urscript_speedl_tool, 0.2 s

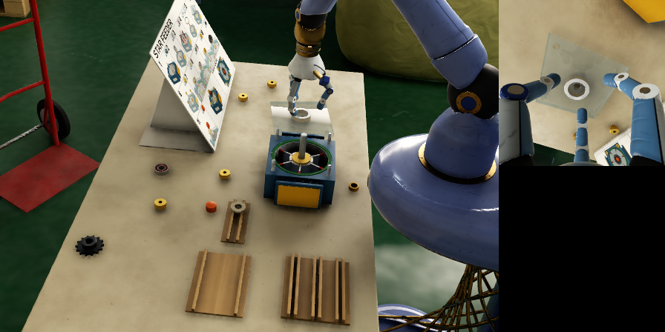R 178 913 1449, 2 100 -1, -100 2 9, 70, tips 0 -43 147, 37 22 146, -37 22 146. Base. Camera 980, 3 61 79, 100 -4 0

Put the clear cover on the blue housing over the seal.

speedl(in_tool([-0.089, 0.001, 0.058, -0.03, -0.01, 0.00]), a=5)
rq_move(130)
set_thumb([0.000, 0.000, 0.000])
set_index([0.000, 0.000, 0.000])
set_middle([0.000, 0.000, 0.000])
set_base([0.000, 0.000, 0.00])
